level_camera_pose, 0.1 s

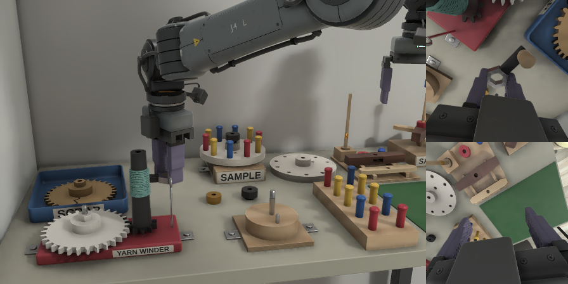R 409 204 927, 0 100 0, 98 0 -18, 94. L -82 313 783, 0 100 0, -64 0 77, 33. Base. Camera 388, 0 31 95, 100 0 0
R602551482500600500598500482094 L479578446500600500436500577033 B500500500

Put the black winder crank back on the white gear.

L472573445500600500436500577023
